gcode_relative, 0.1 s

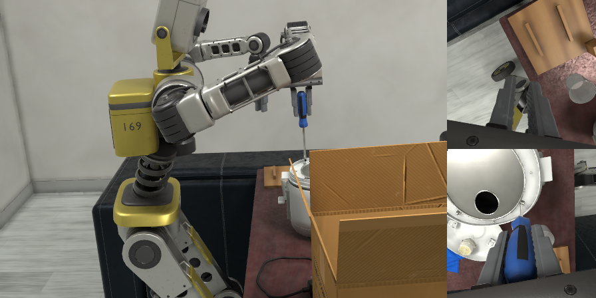R 372 42 324, 3 -1 -100, -100 7 -3, 24. L 290 390 243, -1 0 -100, 69 -73 0, 15. Base. Camera 128 -1618 817, 1 94 -33, 100 -4 -7

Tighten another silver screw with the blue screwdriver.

T1 G91 G1 X-0.3 Y0.7 Z-1.0 A-0.1 B0.0 C-11.7 S0.0
